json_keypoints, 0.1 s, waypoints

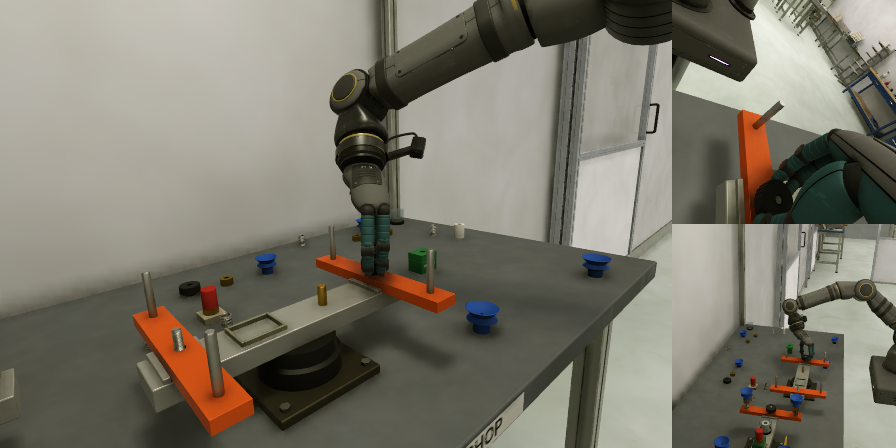R 468 116 95, 0 0 -100, -73 69 0, 27, tips 12 19 104, 17 59 105, 3 58 105. Base. Camera 159 423 247, 76 -61 -23, -64 -77 -6
{"arm": {"points": [468.1, 115.3, 215.1, 485.3, 99.5, 95.1, 451.3, 131.6, 95.2], "thumb": [12.5, 19.0, 104.5], "index": [17.5, 58.7, 105.5], "middle": [3.0, 58.0, 105.5]}, "base": [0.0, 0.0, 0.000]}

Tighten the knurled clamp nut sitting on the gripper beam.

{"arm": {"points": [468.3, 115.7, 215.3, 479.4, 104.6, 95.3, 457.6, 127.3, 95.3], "thumb": [13.5, 27.5, 102.5], "index": [17.5, 53.9, 104.0], "middle": [3.1, 56.1, 103.9]}, "base": [0.1, 0.0, 0.000]}
